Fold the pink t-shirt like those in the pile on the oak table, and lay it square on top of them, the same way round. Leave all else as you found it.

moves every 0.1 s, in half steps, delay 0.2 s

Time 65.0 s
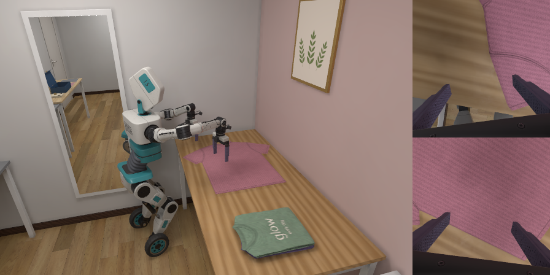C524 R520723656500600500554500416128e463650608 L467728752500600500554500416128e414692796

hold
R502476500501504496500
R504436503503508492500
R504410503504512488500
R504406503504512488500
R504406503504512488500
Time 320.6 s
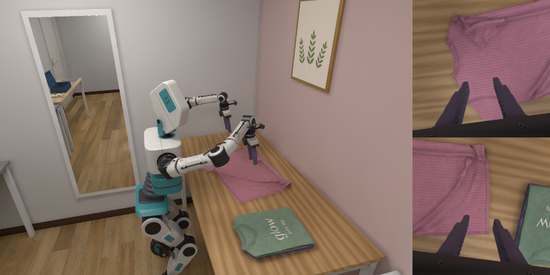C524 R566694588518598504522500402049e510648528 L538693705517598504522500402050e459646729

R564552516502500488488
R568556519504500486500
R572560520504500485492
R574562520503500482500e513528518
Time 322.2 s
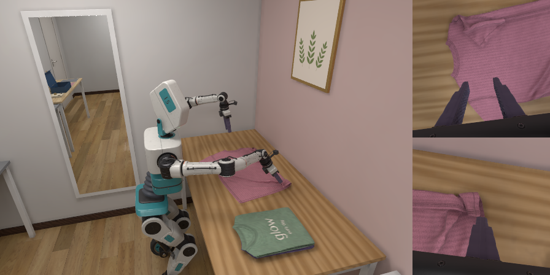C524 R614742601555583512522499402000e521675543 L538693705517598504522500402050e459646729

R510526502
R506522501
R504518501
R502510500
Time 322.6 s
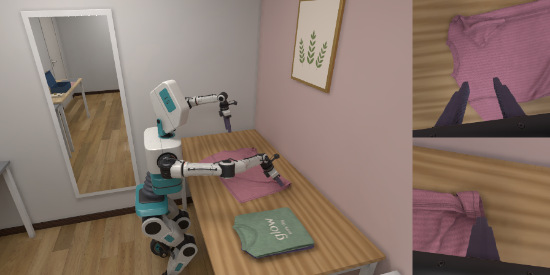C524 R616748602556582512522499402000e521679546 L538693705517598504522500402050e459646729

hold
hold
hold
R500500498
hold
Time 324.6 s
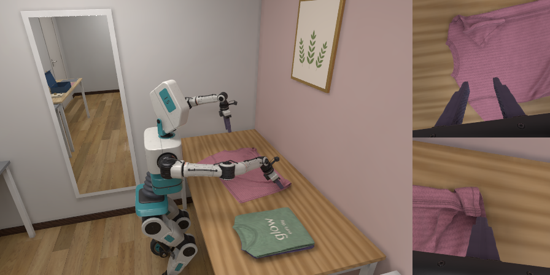C524 R616752601556582512522499402000e521681547 L538693705517598504522500402050e459646729

R495504491
R495506483
R492506476
R488508474
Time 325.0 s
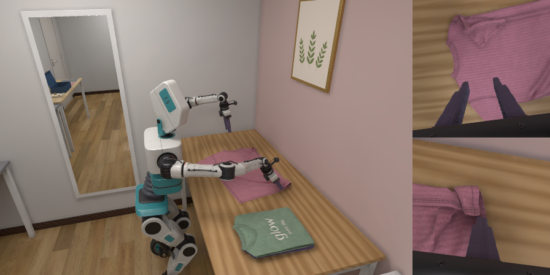C524 R615753600556582512522500402000e521681544 L538693705517598504522500402050e459646729

R489508470
R489508470
R489508470
R489510470
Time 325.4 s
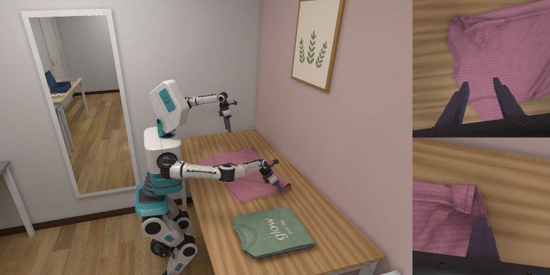C524 R613753594556582512522500402000e520680538 L538693705517598504522500402050e459646729

R487510470
R487510470
R487510470
R489510468
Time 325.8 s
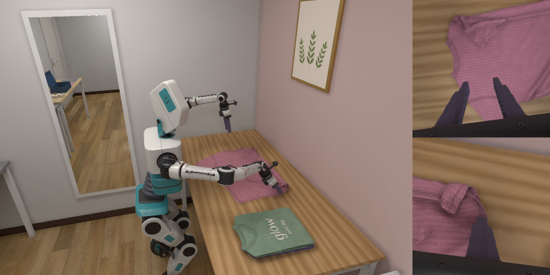C524 R611753589557582513522500402000e518680531 L538693705517598503522500402050e459646729

R489510468
R488510472
R490510476
R493510483
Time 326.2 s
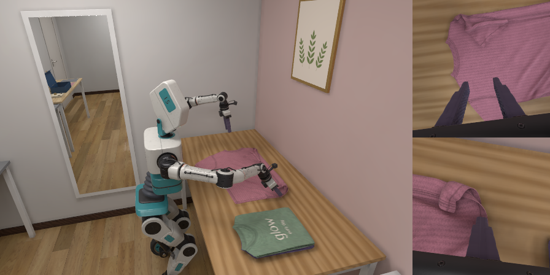C524 R608753583557582513522500402000e516679525 L538693705517598503522500402050e459646729

hold
hold
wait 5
R499500496497498504500 L495506495502506502500
R497490495495496505510 L487510492502512502500
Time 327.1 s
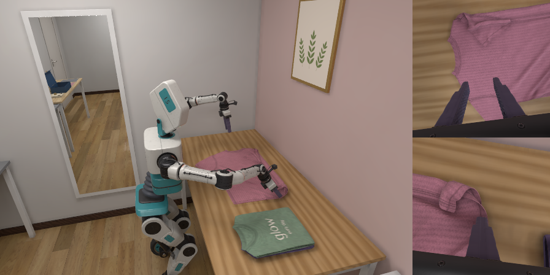C524 R608753581556582513522500402000e516679524 L538693705517598504522500402050e459646729

R498478498495494503507 L481512491500514502500
R498468502495494503509 L479510493500516502500
R494468501495494505500 L479512493502518502500
R494468499495494505510 L477514490502520502500
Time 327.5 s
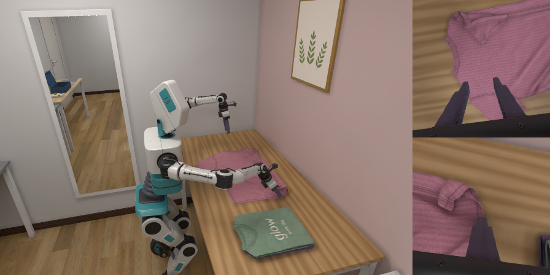C524 R607749580554583512525498403000e516677524 L535695703516599503513501401050e457647731

R494468497493494503500 L476516488502520502500
R492470499493492505503 L474516488502522502500
R490474498493490505500 L474516488502522502500
R490478498493488505503 L472518487499524504500
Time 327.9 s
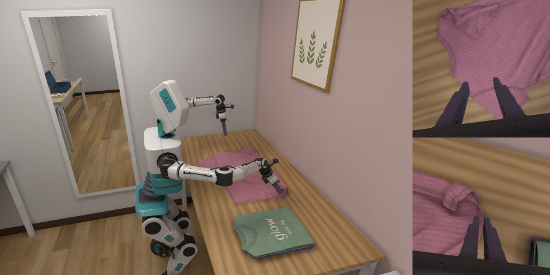C524 R606743580551586511530494405013e516674524 L530698701515599502498502400050e454649733

R488482498493480507500 L470518487501524504500
R486484500491474507504 L470518487502524502500e484504510
R482484499491472507500 L470518487502526502500
R478486499491470509503e495486495 L468518487501528504500
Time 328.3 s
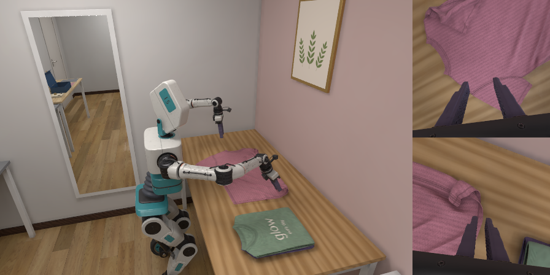C524 R603738580545588512542491410020e515672523 L524702698514599501480503402050e451651736

R474486496489468508500 L468520485501528504500
R472486496489468508503 L466520484501528504500
R470484497489468508500 L466520484501528504500
R466486497489468508503 L466522486501528504500
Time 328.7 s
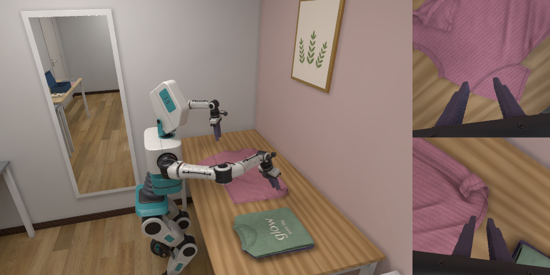C524 R598735580537592515562487423026e515669522 L517706695511599499460504408050e448653738

R464488496489468508500 L466522486502528502500
R462488496491468509504 L466520484502528502500
R458488495491468509500 L466520484501528504500
R457490493489468508503 L466520484501528504500e491504505
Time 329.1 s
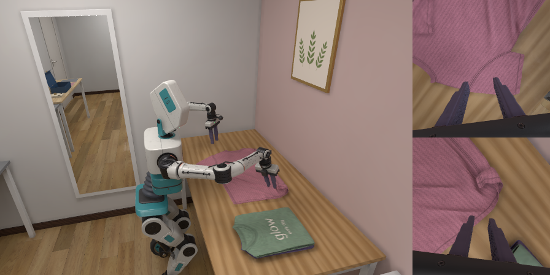C524 R591731579528595515580486442033e514668521 L509711692509600499441504419050e446656740

R455492493489468508500 L466520486501528504500e489502504
R454492495491468509503 L468520487501526504500
R454492495491470509500e491484491 L470520487502526502500
R453494492489472508500e491484491 L470518487502526502500
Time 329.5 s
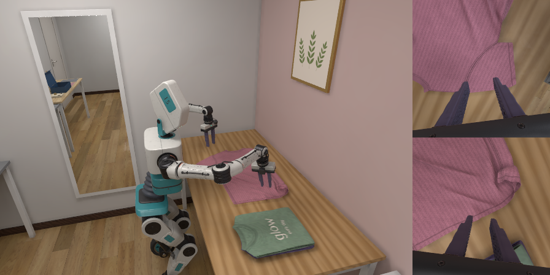C524 R581729577519597513592487464039e512666518 L502715689506600498425504434050e444657741

R451494492489472506500 L470518487501524504500
R452496494491472507505 L472518487501524504500
R455496493492474509500 L472516487502524502500
R455496493492476509500 L473514490502522502500
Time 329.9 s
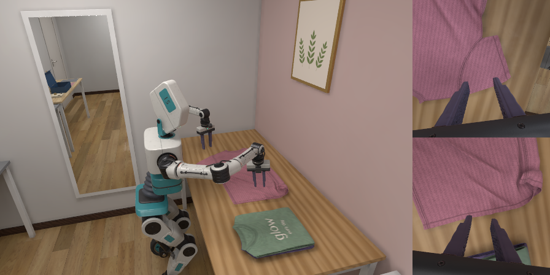C524 R571728576512599509599490486044e510664516 L495719686504600499414503449050e443659742

R455496493491476507500 L475514490500520502500
R457498493491478505504 L477514490500518502500
R459498493493480505500 L477514492502518502500
R462500494495480505500 L479512493502518502500
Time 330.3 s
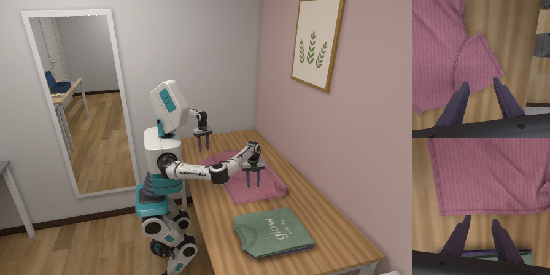C524 R561727574505600504600495506048e509664513 L490723683502600499407502464050e442660743

R464500494495482505500 L481510491502516502500
R468500495495486505500e496492497 L485510494500512502500
R480500497495492503500 L490506496500508502500
R494500499498498502503
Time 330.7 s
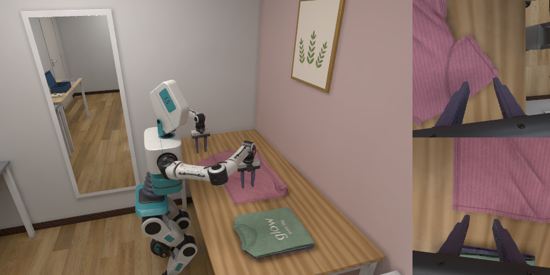C524 R553727573502600500598498520048e508663512 L485725681501600500403501476050e442661743

R500500500
hold
hold
hold
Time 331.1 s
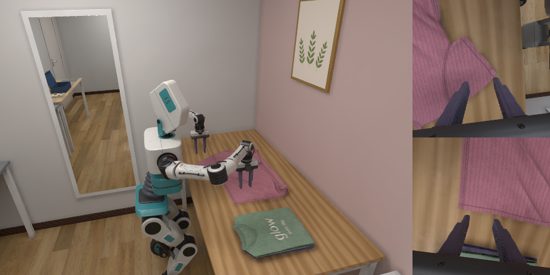C524 R551727573501600499598500522051e508662512 L484726681500600500402500478050e442661743

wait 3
R500500502
hold
R500500502
hold
hold
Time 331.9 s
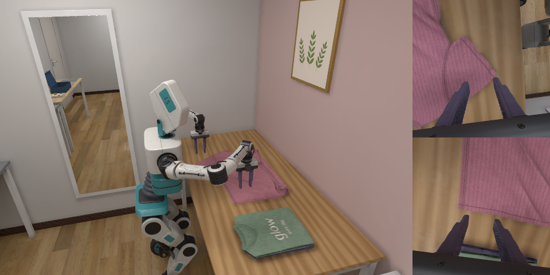C524 R551727573501600499598500522051e508662512 L484726681500600500402500478050e442661743

R489528502500498500497 L500530500
R479558503502498500495 L500562500500500500497
R473580504 L500582500e508524501
R471586505 L502588500
R471580505 L500582502
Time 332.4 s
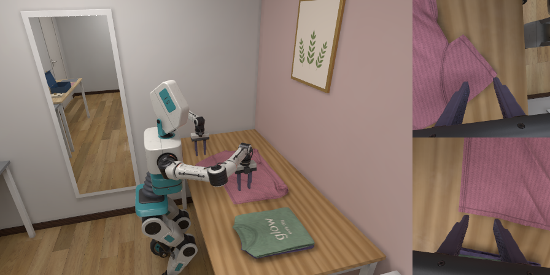C524 R548735573501600499597499522051e507667510 L484735681500600500402500478050e443665743

R475566504 L498568502
R486538502502500502500e499510496 L500538500
L500512498
hold
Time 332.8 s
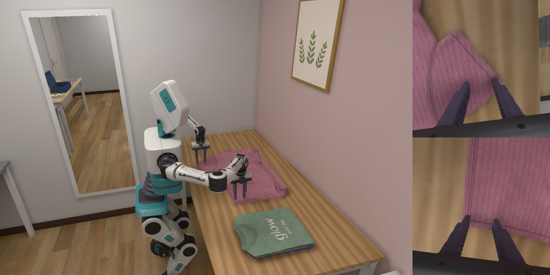C524 R542751574500600500597500523046e507672509 L484751681500600500402500478047e445670744

R498500500 L500500500500500500497
L500500502500500500497
R500500500
L500500500
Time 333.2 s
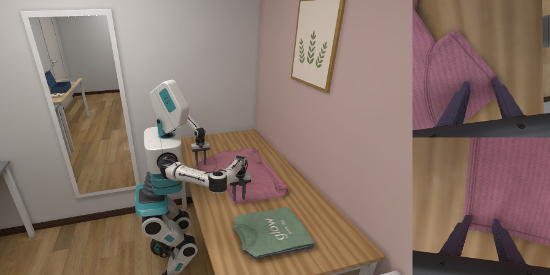C524 R542751575500600500597500523046e507672509 L484752681500600500402500478047e445670744

L500500500500500500497
hold
L500500500
R500502500 L500502500
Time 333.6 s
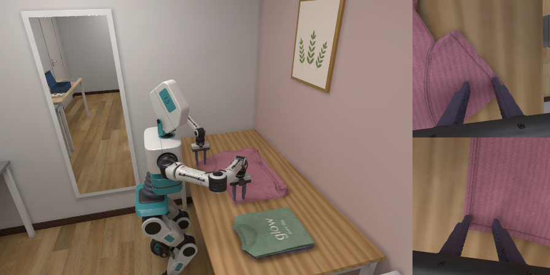C524 R542751575500600500597500523046e507672509 L484752681500600500402500478044e444670744

R500506500 L500504500
R500508500 L500506500
R500508500 L500506500500500500503
R500506500 L500506500
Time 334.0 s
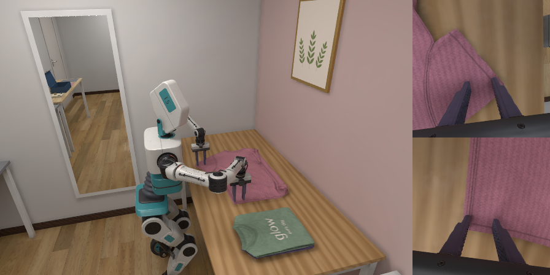C524 R542752575499600500597500523046e508672509 L484752682500600500402500478044e445671744

R500506500 L500504500
R500508500 L500504498
R500508500
R500508500
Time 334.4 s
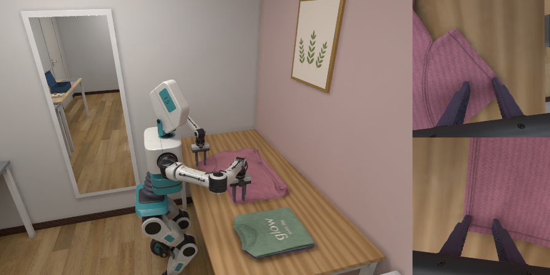C524 R542754575500600500597500523046e508673509 L484753681500600500402500478047e445671744

R500508500 L502500500500500500497
R500510500 L502502500
R500510500500500500493 L502504500500500500492
R502508500
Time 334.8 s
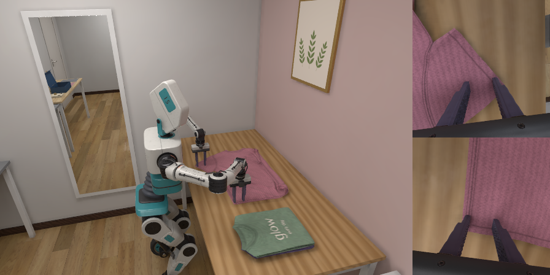C524 R542754575500600500597500523046e508673509 L484754681500600500402500478046e445671743

R506508501500500500490 L506502501500500500493
R508508501 L508504503
R508508501 L508504503500498500493
R506508501500500500490 L508504501
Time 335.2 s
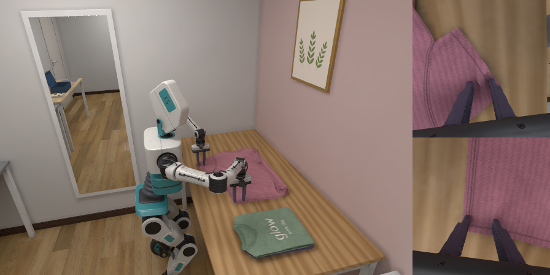C524 R543754575500600500597500523036e508673510 L485754682500600500402500479032e445671743

R508508501500500500490 L508504501500500500494
R508506501500500500493 L508504501
R508506501500500500490 L508504503500500500493
R508508501500500500493 L508504503
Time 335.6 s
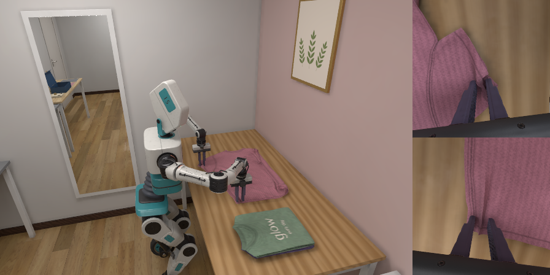C524 R544754575500600500597500523019e509673510 L486754682500600500402500478019e446671743

R508508499500502500492 L508504503500500500496
R508508499 L510504502
R508508499500500500495 L510504502500500500495
R508508501 L508504501
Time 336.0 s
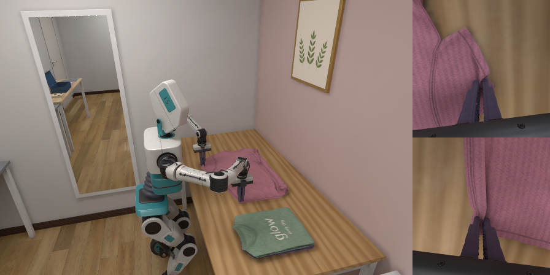C524 R546754575500600500598500522007e509673511 L488754682500600500402500478008e446671743

R508508501 L506504501
hold
L504504503
R502506498
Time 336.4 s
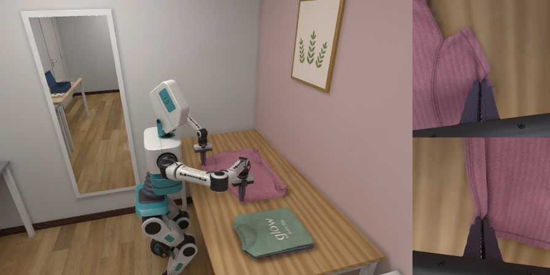C524 R547754576500600500597500523003e510674512 L489754682500600500402500478003e447671743

L502506500
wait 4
R500506498 L500504502
R493498493 L498496502
R486488486 L496488501
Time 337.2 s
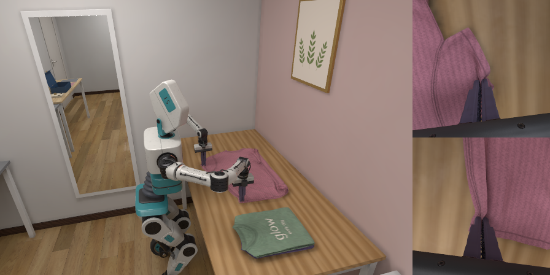C524 R547754576500600500597500523003e509674512 L489754682500600500402500478003e447672743

R482482483 L494482499502500500500
R482480483 L494480499
R489488490 L496488499
R497494495
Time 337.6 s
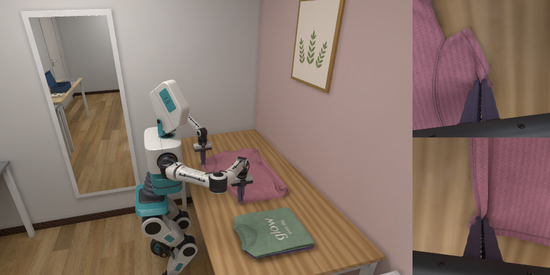C524 R544751573500600500597500523003e507672508 L488751682500600500402500478003e446670743

hold
R500500500
hold
hold
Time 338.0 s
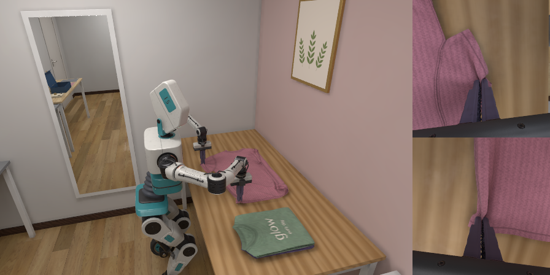C524 R543750572500600500597500522003e506672507 L488750682500600501402500478003e446670743

B496500500
B488500500
B475500501
L498498500 B463500501
B452500501
